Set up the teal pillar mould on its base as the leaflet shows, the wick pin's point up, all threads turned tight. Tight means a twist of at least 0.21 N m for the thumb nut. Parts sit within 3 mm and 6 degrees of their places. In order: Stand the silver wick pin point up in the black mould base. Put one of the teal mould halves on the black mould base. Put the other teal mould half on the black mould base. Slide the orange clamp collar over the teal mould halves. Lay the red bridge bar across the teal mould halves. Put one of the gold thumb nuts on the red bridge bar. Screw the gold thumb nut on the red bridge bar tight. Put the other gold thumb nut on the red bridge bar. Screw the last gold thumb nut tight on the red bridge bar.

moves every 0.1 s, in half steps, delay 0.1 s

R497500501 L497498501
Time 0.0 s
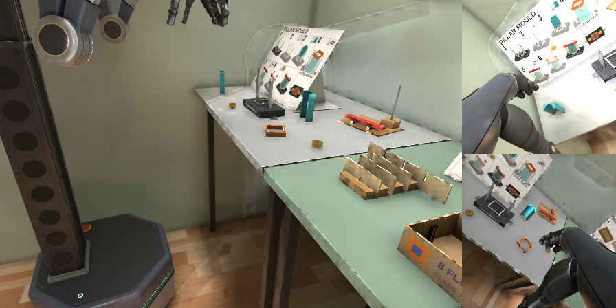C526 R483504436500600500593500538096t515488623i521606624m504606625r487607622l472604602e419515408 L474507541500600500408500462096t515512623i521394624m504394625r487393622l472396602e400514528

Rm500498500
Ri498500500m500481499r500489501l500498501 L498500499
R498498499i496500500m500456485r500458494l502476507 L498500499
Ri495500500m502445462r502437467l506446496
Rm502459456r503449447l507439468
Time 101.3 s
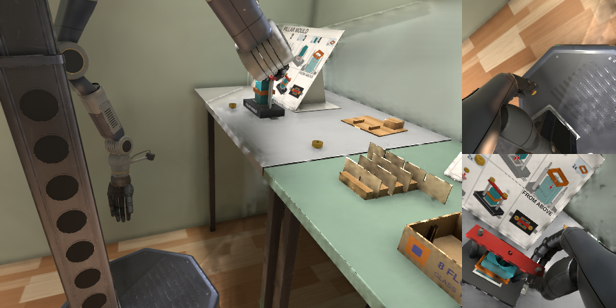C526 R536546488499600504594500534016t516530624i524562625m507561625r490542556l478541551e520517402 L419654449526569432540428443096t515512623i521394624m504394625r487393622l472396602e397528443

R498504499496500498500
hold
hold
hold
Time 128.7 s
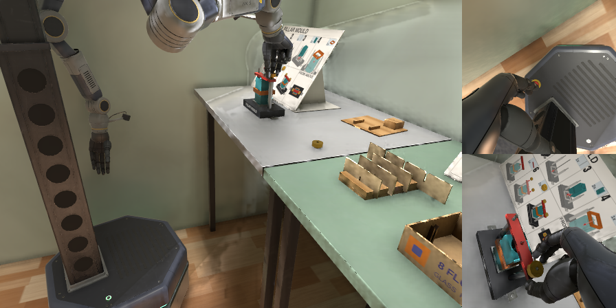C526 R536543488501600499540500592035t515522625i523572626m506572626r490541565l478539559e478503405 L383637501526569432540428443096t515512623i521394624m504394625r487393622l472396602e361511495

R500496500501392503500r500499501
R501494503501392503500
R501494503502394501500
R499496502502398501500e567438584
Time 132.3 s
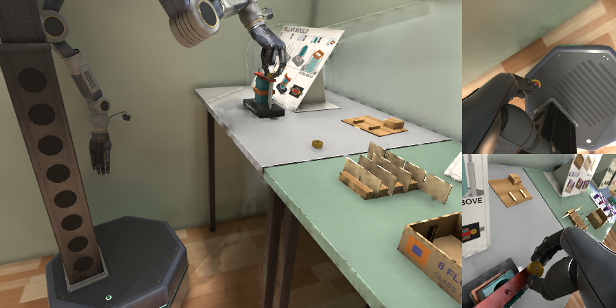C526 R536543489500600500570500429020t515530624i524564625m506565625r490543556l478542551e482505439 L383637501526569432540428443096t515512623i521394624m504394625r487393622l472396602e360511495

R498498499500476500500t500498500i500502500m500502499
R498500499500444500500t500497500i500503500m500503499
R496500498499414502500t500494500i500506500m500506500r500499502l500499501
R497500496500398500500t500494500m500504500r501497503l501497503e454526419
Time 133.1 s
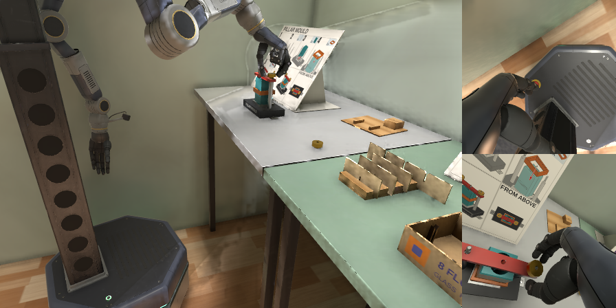C526 R535543488499600499599501516035t515522624i524572625m506572625r490540561l478540555e470511419 L383637501526569432540428443096t515512623i521394624m504394625r487393622l472396602e361511495

R499498497500394500500r500500502l501499504
R499500497502396501500r500500502
R500500496502396501500r500500502
R502500496502396501500r500500502
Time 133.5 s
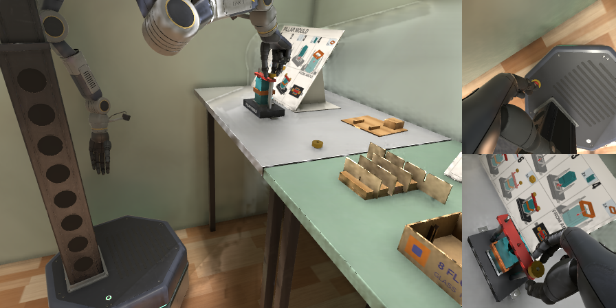C526 R535543488500600499556501583035t515522624i524572625m506572625r490540564l479539559e475505406 L383637501526569432540428443096t515512623i521394624m504394625r487393622l472396602e361511495

R501498498501394503500r500500502
R500496500501392503500
R501494503502392501500
R501494503502394501500e575438575
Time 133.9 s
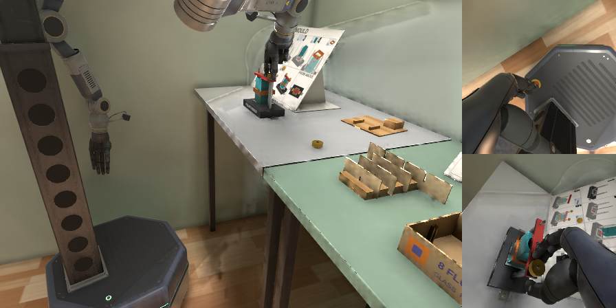C526 R536543487500600499479501598035t515522624i524572625m506572625r490540566l479539559e492493407 L383637501526569432540428443096t515512623i521394624m504394625r487393622l472396602e361511495

R499496502502398501500
R499496502500412500500t500505500i500495500m500496500
R497496501500440500500
R497496501500466500500i500495500m500496500
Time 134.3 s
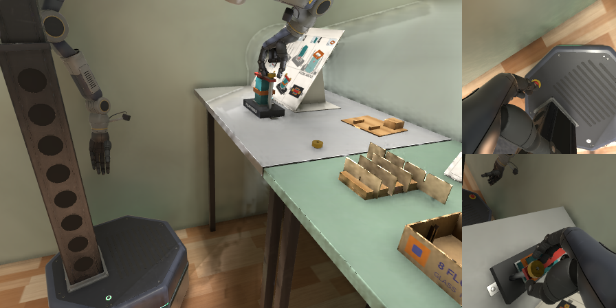C526 R536543488500600500418500557033t515523624i524571625m506571625r490540566l479539559e505481425 L383637501526569432540428443096t515512623i521394624m504394625r487393622l472396602e360511495

R498498499500490500500t500504500i500495500m500496500
R498500499500514500500m500496500
R496500498500544500500t501507498i500497499m500497499e485520451
R496500498498572499500t502521494i499490497m500492497r500500497l500501498
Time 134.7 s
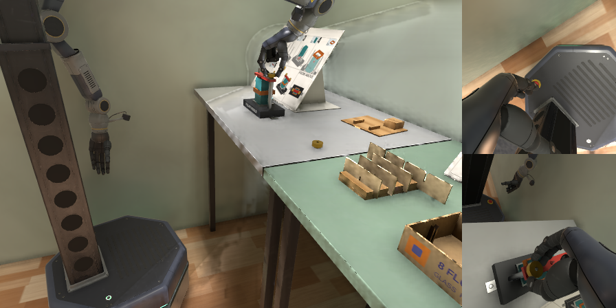C526 R536542488500600501412499548023t515527624i524565626m506565625r490540566l479539559e506479428 L383637501526569432540428443096t515512623i521394624m504394625r487393622l472396602e360511495

R497500496498592499500t505533486i498484494m500486493l501500497
R496500498501604498500t505533486i497484494m499485493r500500497l501500497e435554412
R496500500501608498500i497483494m499484493r500500497l501500497
R496500500500608500500t505529489i497485495m499484494r500500497
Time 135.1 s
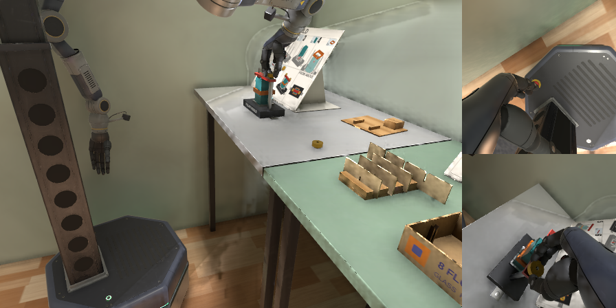C526 R536543488500600499460501592018t514531623i524563625m506565624r490540563l479539557e497489411 L383637501526569432540428443096t515512623i521394624m504394625r487393622l472396602e360511495

R497500501500604500500t505526490i498486495m500486494r500500497l500500498
R497500501500600500500t505522492i498488496m500488496r500501497l500500498
R497498501501598498500t504518494i498491497m500490497l500500498
R497498501501600498500t503513496i498493498m500493498r500501497l500501498
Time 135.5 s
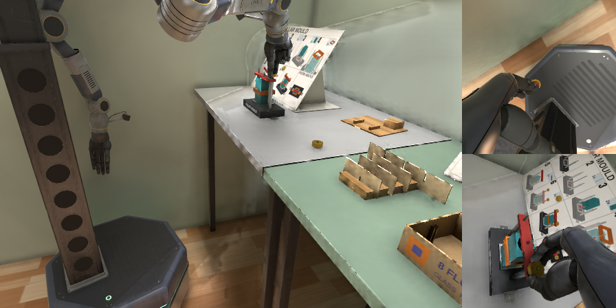C526 R535543488499600500537501593018t514531624i524563625m506565625r490540559l479539554e481500403 L383637501526569432540428443096t515512623i521394624m504394625r487393622l472396602e361511495

R497498501500604500500t503511497i499494498m500494498
R499498502500606500500t502510498i499494499r500501498l500501499e476532562
R499500502498608499500t502511497m499493497l500501499
R497500501498610499500t503514496i499493498m499492497r499501499l500501499e532498568
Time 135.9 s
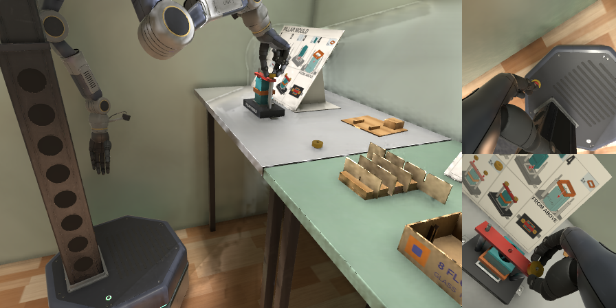C526 R536543488499600501592500540020t515530624i524564625m507565625r490541557l479540552e470510413 L383637501526569432540428443096t515512623i521394624m504394625r487393622l472396602e361511495

R498500499497610501500t503513496i499494498m499493497r499501499l500501499
R500500500497608501500t502512497m500494498
R498498499498596499500r500501500
R498498499498578499500t502515496i498493498m500493498e537474563
